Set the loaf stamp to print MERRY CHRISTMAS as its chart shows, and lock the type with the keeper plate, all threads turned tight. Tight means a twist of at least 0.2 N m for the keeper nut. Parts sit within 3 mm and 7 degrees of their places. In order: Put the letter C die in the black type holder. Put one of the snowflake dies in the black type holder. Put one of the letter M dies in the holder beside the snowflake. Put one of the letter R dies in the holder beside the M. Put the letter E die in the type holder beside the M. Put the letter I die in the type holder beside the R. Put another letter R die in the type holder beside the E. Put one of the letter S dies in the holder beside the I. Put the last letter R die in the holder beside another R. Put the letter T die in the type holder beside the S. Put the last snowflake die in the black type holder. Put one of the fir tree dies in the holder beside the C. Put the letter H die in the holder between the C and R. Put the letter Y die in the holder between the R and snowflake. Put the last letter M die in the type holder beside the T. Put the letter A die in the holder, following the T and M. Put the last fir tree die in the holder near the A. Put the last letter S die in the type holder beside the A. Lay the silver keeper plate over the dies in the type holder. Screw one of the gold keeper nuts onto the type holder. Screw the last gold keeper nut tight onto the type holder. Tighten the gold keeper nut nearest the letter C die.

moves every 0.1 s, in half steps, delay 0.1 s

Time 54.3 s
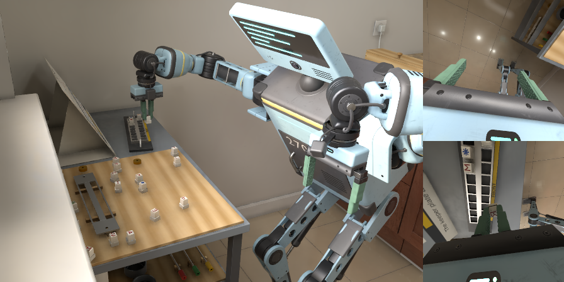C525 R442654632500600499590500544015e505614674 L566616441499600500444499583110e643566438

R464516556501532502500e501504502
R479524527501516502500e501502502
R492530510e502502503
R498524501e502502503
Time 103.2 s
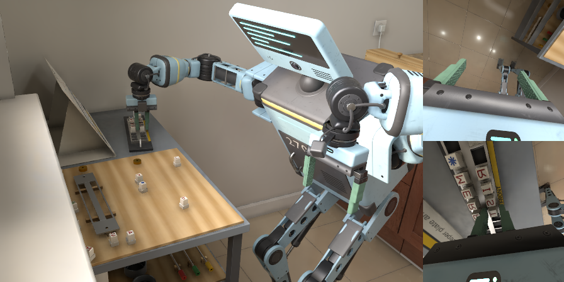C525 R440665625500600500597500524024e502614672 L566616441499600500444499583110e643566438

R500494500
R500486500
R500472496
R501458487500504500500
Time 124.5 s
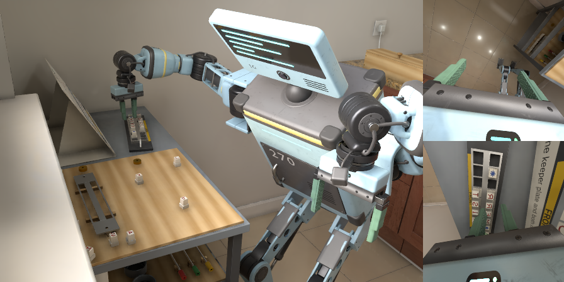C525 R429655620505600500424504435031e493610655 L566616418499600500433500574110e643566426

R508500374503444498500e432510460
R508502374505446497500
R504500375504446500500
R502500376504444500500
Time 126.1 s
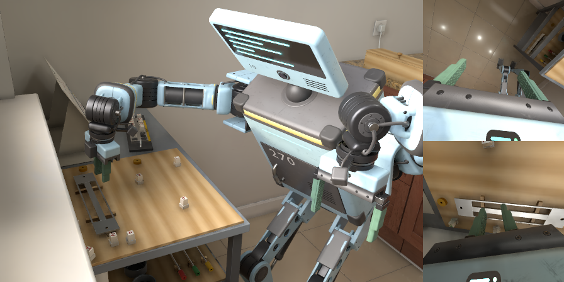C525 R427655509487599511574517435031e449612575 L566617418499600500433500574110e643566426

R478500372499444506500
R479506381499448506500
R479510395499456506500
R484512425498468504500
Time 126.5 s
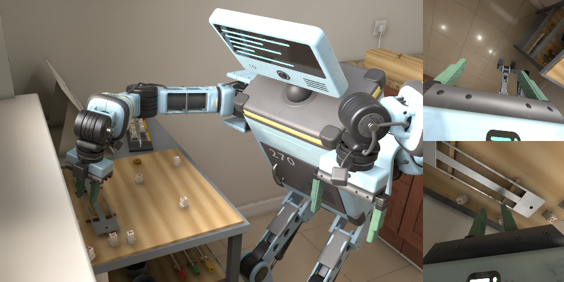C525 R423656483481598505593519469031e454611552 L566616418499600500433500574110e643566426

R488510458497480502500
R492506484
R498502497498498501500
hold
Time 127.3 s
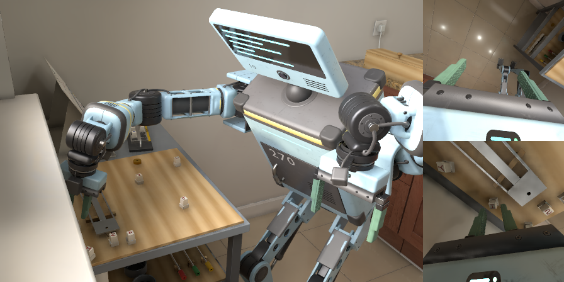C525 R421658474479598501596521481031e456611547 L566616418499600500433499574110e643566426

R494530502500504500500
R492534503
R493528500
R496518500498500501469
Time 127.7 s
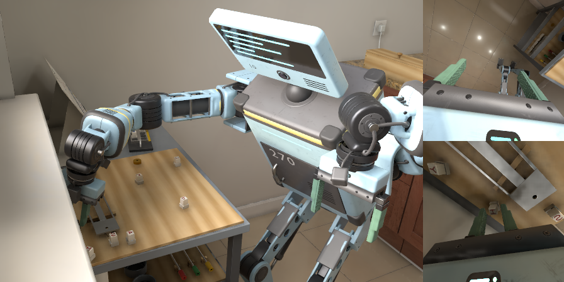C525 R419664475479598502596521479031e456614547 L566616418499600500433499574110e643566426

R500510500
hold
hold
hold
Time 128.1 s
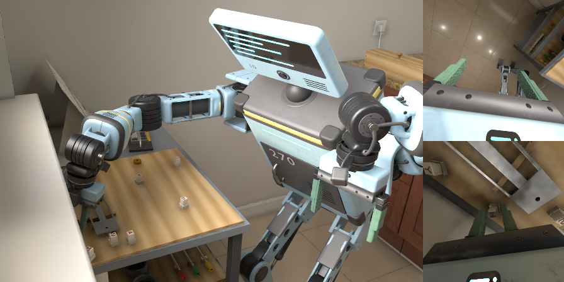C525 R419666475479598501595521479031e455615547 L566616418499600500433499574110e643566426

hold
hold
hold
R498502501
R498494501
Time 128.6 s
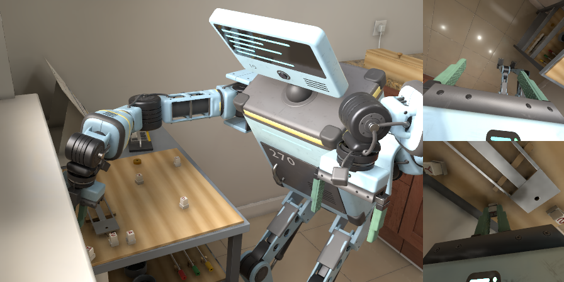C525 R419665475479598501596521479015e455615547 L566616418499600500433499574110e643566426

R498482501
R500458504
R503444517
R504452544501496497500
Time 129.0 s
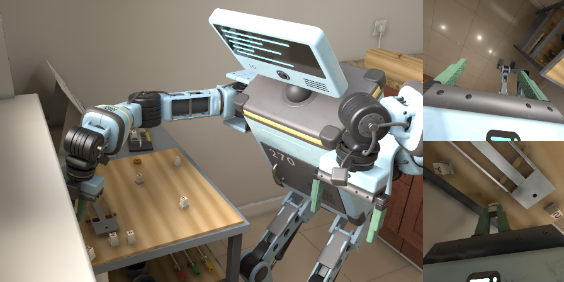C525 R419657476479598501595521479015e455611549 L566616418499600500433499574110e643566426

R506472577501494497500
R507488604500492496500
R510496621500490496500
R513500629500490496500
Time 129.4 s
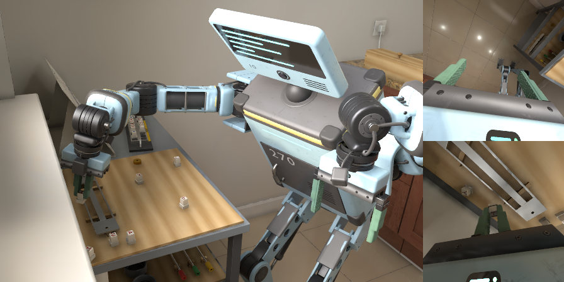C525 R421654497481598499597519485015e449611572 L566616418499600500433499574110e643566426

R514500631500490493500
R512502632500490493500
R512504632501490494500
R511502630501490494500
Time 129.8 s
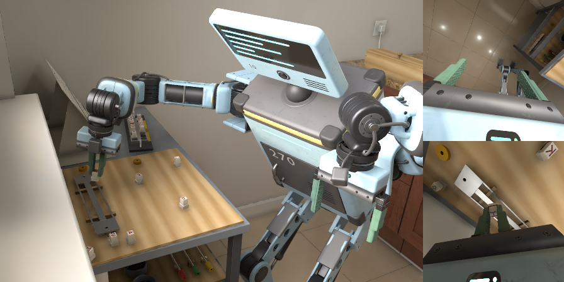C525 R423654525485599498599515492015e451613601 L566616418499600500433499574110e643566426

R513500629501490494500
R513500629501490494500
R512502632501490494500
R511502630501490494500
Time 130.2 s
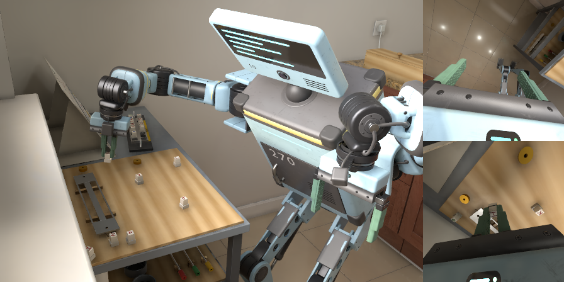C525 R426654554488599497599512500015e461614626 L566616418499600500433499574110e643566426

R511500630500490496500
R514500631501490494500
R513500629501490494500e580504577
R512500627501490494500e579510566
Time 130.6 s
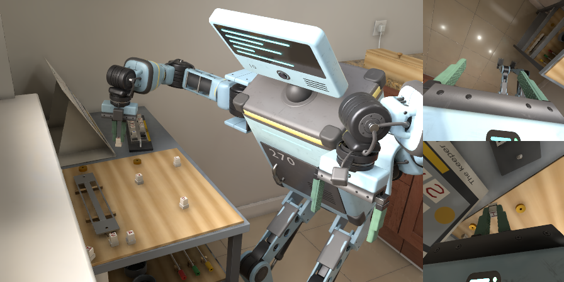C525 R428654582492600496599508507015e478614645 L566616418499600500433499574110e643566426

R513500629501490494500e577510555
R511500630502490496500
R513502629502490496500
R513502629502490496500
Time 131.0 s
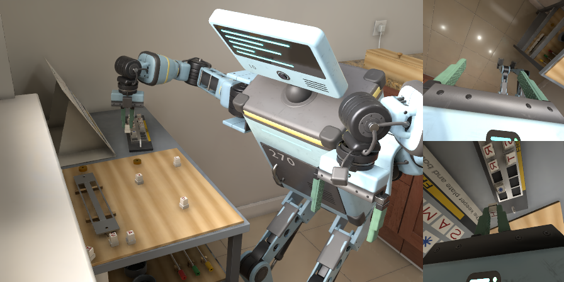C525 R431654611496600496599504515015e495615656 L566616418499600500433499574110e643566426

R513500629502490496500e558506525
R512500627502490496500e549492518
R511502618502492496500e542480514
R509508593501494497500
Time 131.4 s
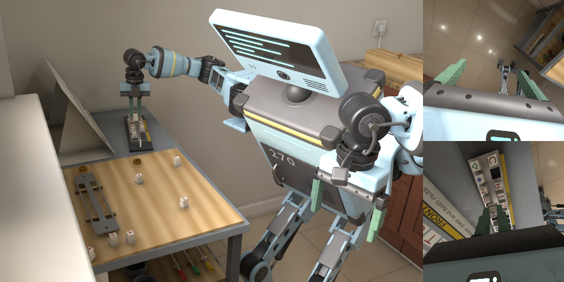C525 R433654638500600497598501522015e507613661 L566616418499600500433499574110e643566426

R506516565502494499500
R502526537502496499500
R500530514
R499524503
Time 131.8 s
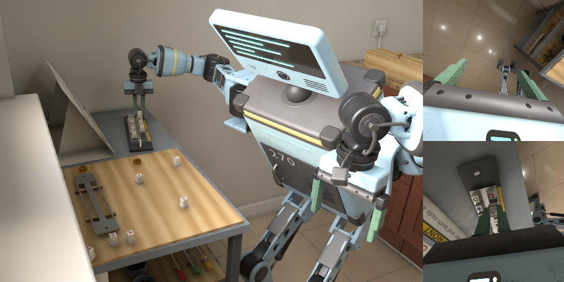C525 R434659648501600497597500525015e510613661 L566616418499600500433499574110e643566426

R499514498
hold
hold
R500500500
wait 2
R501504502500502500500
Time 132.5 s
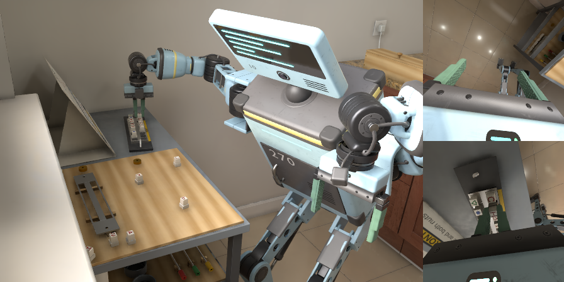C525 R434661647501600497597500525015e510613661 L566616418499600500433499574110e643566426

R502508503500504500500
R501510502
R500510500
R500512500
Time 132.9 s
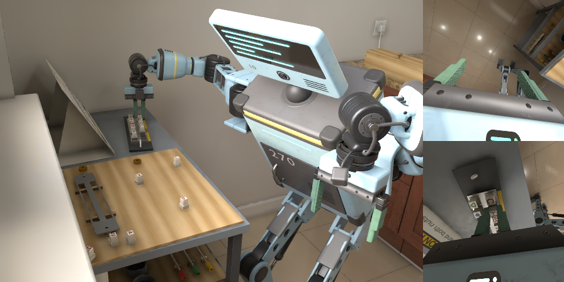C525 R434663648500600497597501523015e510613661 L566616418499600500433499574110e643566426

R503514501
R503510501
hold
hold
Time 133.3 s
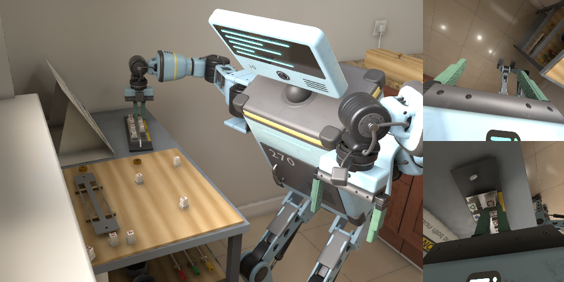C525 R434664648500600497597501523015e510613662 L566616418499600500433499574110e643566426

R502502499500500500510
R502502499499500498509
Re497508499
hold
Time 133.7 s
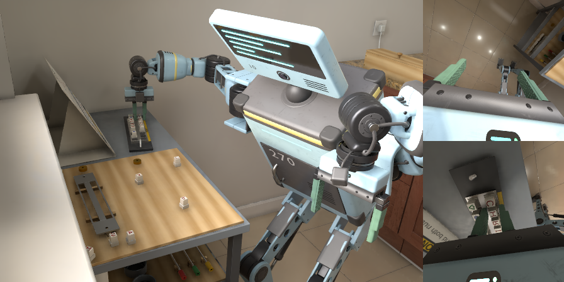C525 R434665648501600496597500523024e510614662 L566616418499600500433499574110e643566426

R498498501
R500490500
R502480499
R500462493503498501500
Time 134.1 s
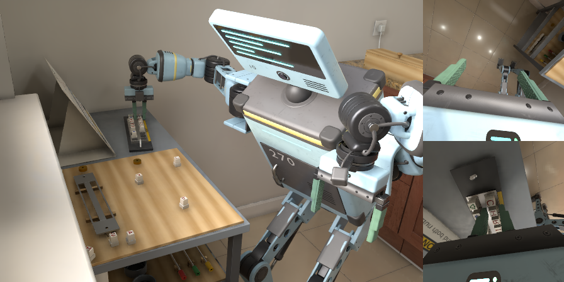C525 R434663648501600496597500523024e510614662 L566616418499600500433499574110e643566426

R500452481503492501507
R500464451502478499500e482496495
R499482420503464498500e474502493
R496492396504454500500e462502489
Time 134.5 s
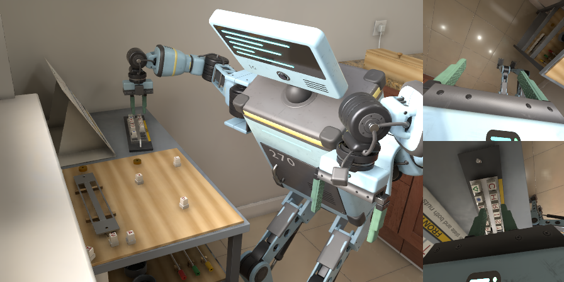C525 R434655637501600499592499538031e507613660 L566616418499600500433500574110e643566426

R493498384506446501500e452500483
R491500378506444501500e440500476
R490500376506444501500e430500468
R486500376506444501500e423502461
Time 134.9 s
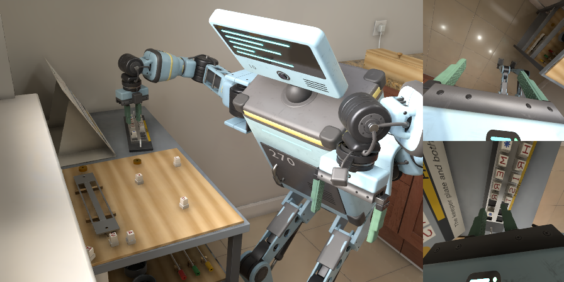C525 R433655611500600503569498572031e494612655 L566616418499600500433500574110e643566426

R484500378506444501500e418506452
R481500377505444504500
R479500376503444505500
R477500377503444505500
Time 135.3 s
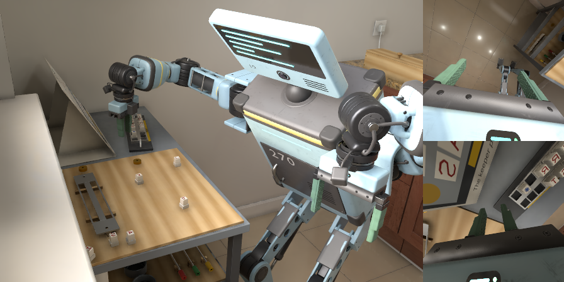C525 R429655584495600506533495594031e476613643 L566616418499600500433500574110e643566426

R474500377503446505500
R471500376503446505500
R470500377502444506500
R466500379502444506500e445500409
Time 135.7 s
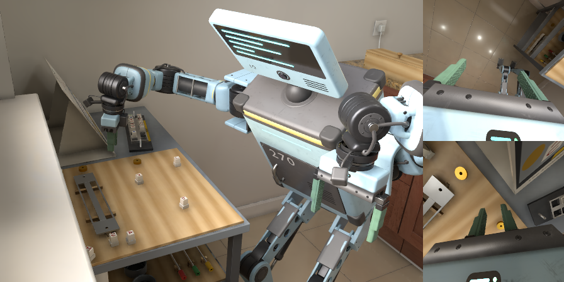C525 R423655557489599505491494599031e460615624 L566616418499600500433500574110e643566426

R465498380502444506500e453498407
R463496377500444507500
R461500378500444507500
R457500380499444506500
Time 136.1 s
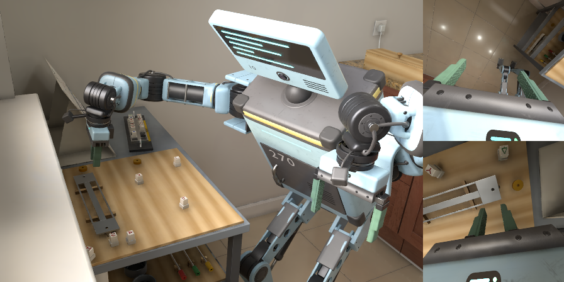C525 R415655531484599501451492587031e451615601 L566616418499600500433500574110e643566426

R457502383497446507500
R459506394497452507500
R465510411497458507500
R475510442498472504500
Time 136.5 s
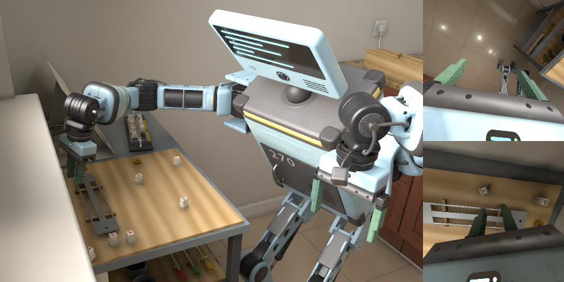C525 R407656507482598493423490563031e448616581 L566616418499600500433500574110e643566426

R486508474498486504500
R493506493
R497502499
R500500500500500500500
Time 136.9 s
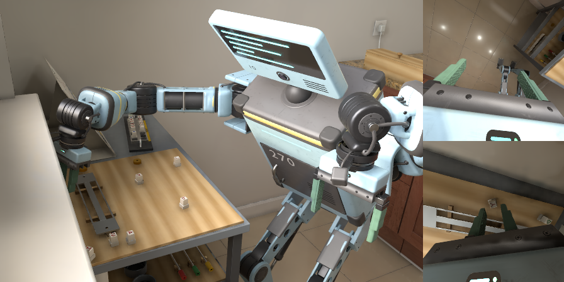C525 R406657503481598491419490558031e448616578 L566616418499600500433500574110e643566426

hold
R498502501
R497510499500498500500
R495520496
R491530494500498500500
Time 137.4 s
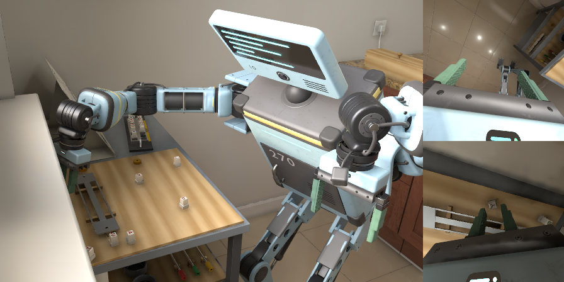C525 R405659503481598491419490557031e448617577 L566616418499600500433499574110e643566426

R491534494500498500500
R495528496
R497518499500500500469
R498508501
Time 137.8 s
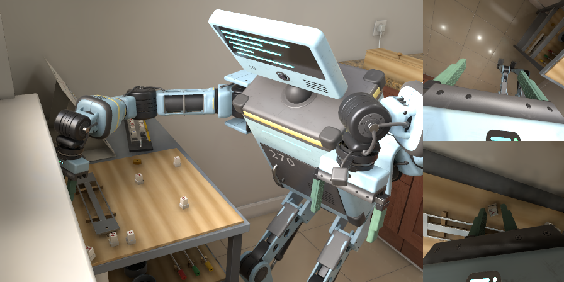C525 R404665502481598491418490556031e448619576 L566616418499600500433499574110e643566426

hold
hold
hold
R498494501
R498480501
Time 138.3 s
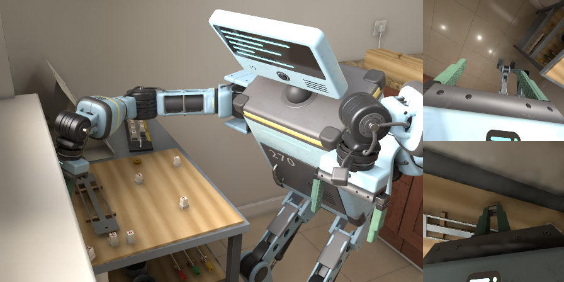C525 R404665502482598491418490556015e448619576 L566616418499600500433499574110e643566426

R500458504500502500500
R506444513500506500500
R511452536500520500500
R515472561499534498500
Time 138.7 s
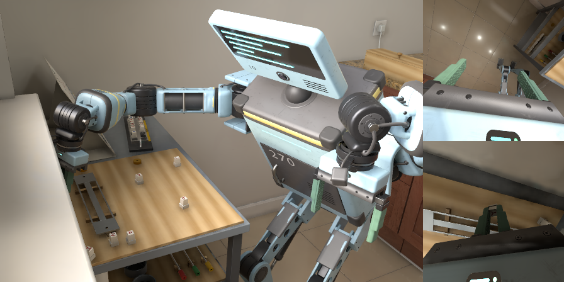C525 R404656504481598491421490560015e448615579 L566616418499600500433499574110e643566426

R519490583498546497500
R523498597498556497500e508496585
R527500603498558497500
R528500605498560497500
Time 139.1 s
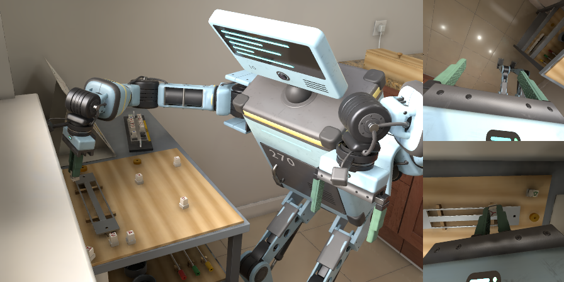C525 R409653523480598497447492585015e450615597 L566616418499600500433499574110e643566426

R527502606498560497500
R526502604499558498500
R527502603499558498500
R527500603497560499500
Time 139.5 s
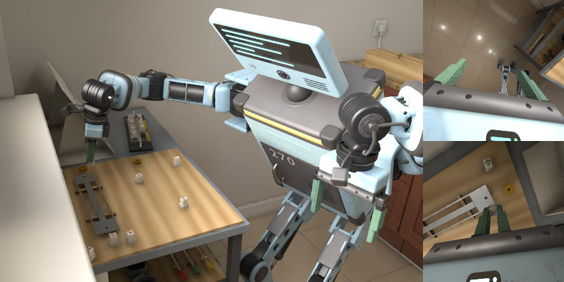C525 R414654546481598504489494599015e456615616 L566616418499600500433499574110e643566426

R527500603497560499500
R527500603497560499500
R528500601497558499500
R528502601497558499500
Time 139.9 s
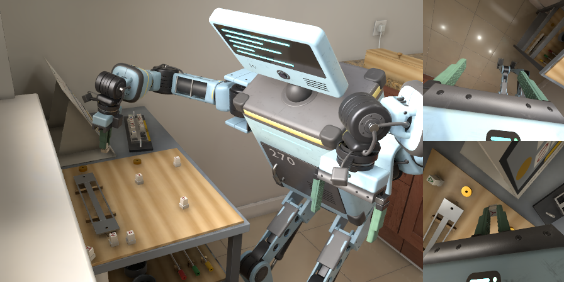C525 R420654569484598510534496594015e466614632 L566616418499600500433499574110e643566426

R527500603497558499500
R527500603497558499500e559496560
R527500603498558501500e563498555
R528500601498558501500e565500551
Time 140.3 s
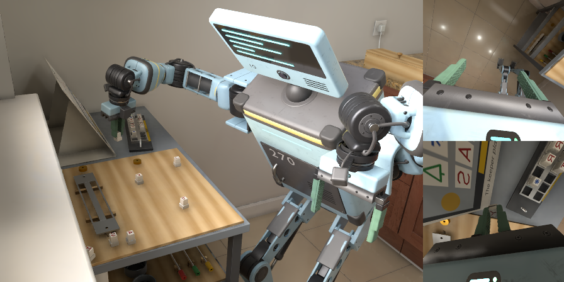C525 R426654591489598514571498570015e480613646 L566617418499600500433499574110e643566426

R527500599498558501500e563496543
R527502594501554502500e562496539
R521508574501544502500e548498527
R516516551500530500500
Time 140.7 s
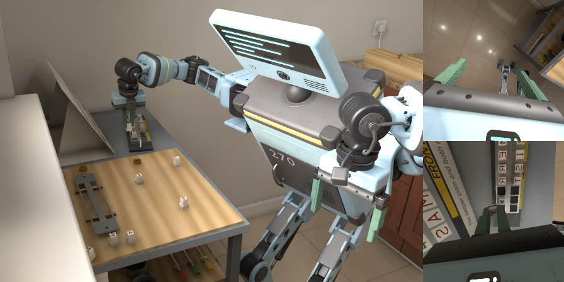C525 R432654612494598517594500535015e493612655 L566616418499600500433499574110e643566426

R506526529500516500500
R502532511500506500500
R500524500
R500514500
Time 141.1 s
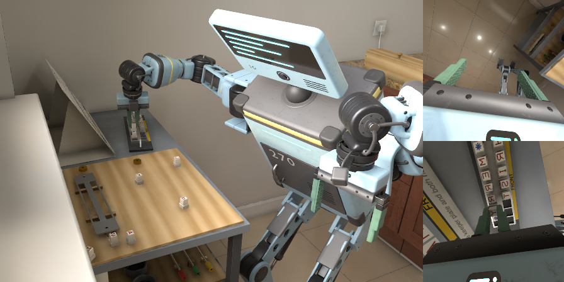C525 R433660618496598518597500525015e496612656 L566616418499600500433499574110e643566426

R500506500
R500502500
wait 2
R500502500
R498506501
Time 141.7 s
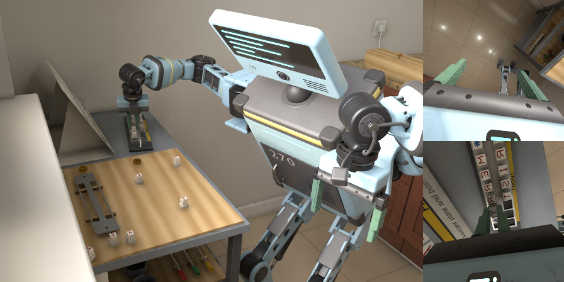C525 R433661618496598518597500525015e496612656 L566616418499600500433499574110e643566426

R498510501
R500510500
R500510500
R500512500
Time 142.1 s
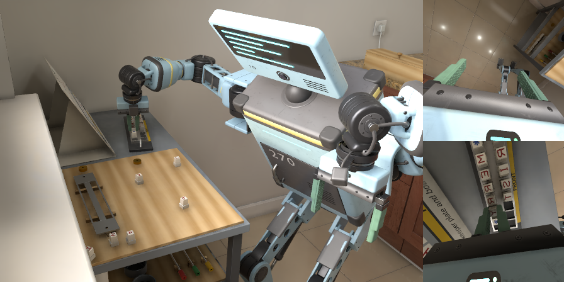C525 R433663618496598518597500525015e496612656 L566616418499600500433499574110e643566426

R500510500
R500506500
hold
hold
